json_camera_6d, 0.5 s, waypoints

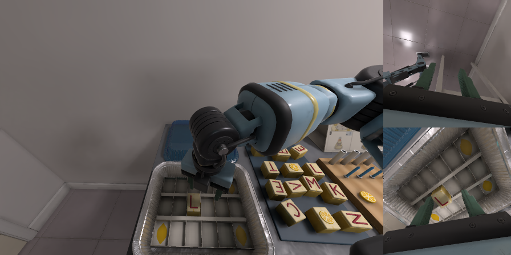R 36 171 352, 0 78 63, 91 26 -33, 61. L -415 191 224, 0 78 63, 1 -63 78, 50. Base. Head -10 38. Camera 448, 0 -78 -62
{"right": {"position": [0.036, 0.171, 0.352], "rotation": [0.418, -0.570, 0.708, 0.909, 0.259, -0.328], "gripper": 0.061}, "left": {"position": [-0.415, 0.191, 0.224], "rotation": [-1.000, -0.004, 0.012, 0.012, -0.627, 0.779], "gripper": 0.050}, "base": [0.000, 0.000, 0.000], "head": [-0.182, 0.669]}

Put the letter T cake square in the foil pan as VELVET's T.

{"right": {"position": [0.082, 0.158, 0.365], "rotation": [0.933, -0.228, 0.278, 0.359, 0.580, -0.731], "gripper": 0.061}, "left": {"position": [-0.415, 0.192, 0.225], "rotation": [-1.000, -0.004, 0.012, 0.012, -0.627, 0.779], "gripper": 0.050}, "base": [0.000, 0.000, 0.000], "head": [-0.182, 0.669]}
